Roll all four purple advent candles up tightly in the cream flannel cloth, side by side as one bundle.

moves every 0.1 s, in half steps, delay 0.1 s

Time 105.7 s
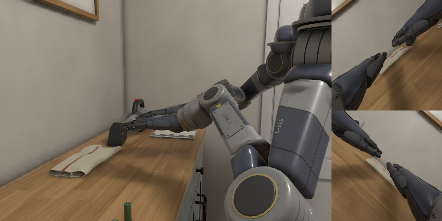C509 R500555462459591499409459498030t556604574i527643597m504653602r482645598l460623585e578532535 L492555428464591520580541456031t555396574i527354594m504347602r482355598l460377585e536546332

R476518506499500503500 L476518506
R464528509 L464528509501500502500
R456536511499502503500e494508494 L454534512502500503500
R447540511500500504500e491508491 L446540514503500505500
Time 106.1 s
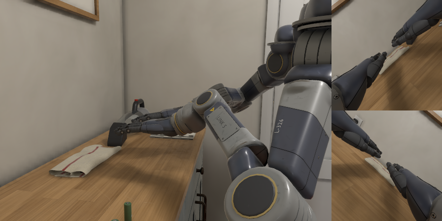C509 R495559464459591499409459498030t556604574i527643597m504653602r482645598l460623585e578533534 L487559429464591520580541456031t555396574i527354594m504347602r482355598l460377585e536546332

R441544512501500506500e491512489 L442544514503500505500
R438546516499500507500e490514485 L440546515503500505500
R440546515498500505500 L440546515
R443542513500500504500 L446544514502502503500
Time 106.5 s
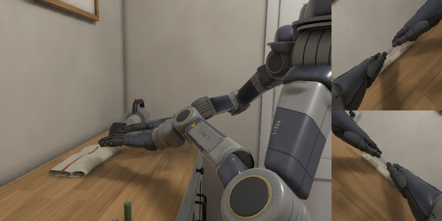C509 R482568467455589499411455498030t556604574i527643597m504653602r482645598l460623585e576536532 L474569432461590521579544457031t555396574i527354594m504347602r482355598l460377585e535548335

R451540511500500504500 L451540511503500505500e490504519
R464540509 L462540510502500503500e494506517
R472538507 L473538508e496508518
R480532504 L480532504
